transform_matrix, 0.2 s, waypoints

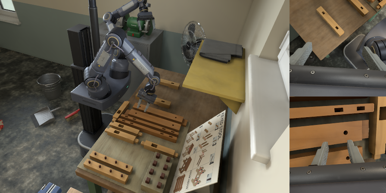R 404 -189 78, -22 -21 -95, -98 1 22, 41. L 193 386 377, 43 -44 -79, -71 -71 0, 110. Base. Camera 733 -1076 928, -26 74 -62, 92 38 5
right matrix: 0.039 -0.975 -0.217 0.404 -0.977 0.008 -0.211 -0.189 0.208 0.220 -0.953 0.078; gripper: 0.041
left matrix: 0.556 -0.708 0.434 0.193 -0.558 -0.706 -0.436 0.386 0.615 0.000 -0.788 0.377; gripper: 0.110
base: 0.000 0.000 0.000

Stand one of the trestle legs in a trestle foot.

right matrix: -0.130 -0.959 -0.253 0.400 -0.960 0.186 -0.211 -0.207 0.249 0.216 -0.944 0.078
left matrix: 0.562 -0.705 0.434 0.193 -0.555 -0.710 -0.434 0.386 0.614 0.003 -0.790 0.376
base: 0.000 0.001 0.000
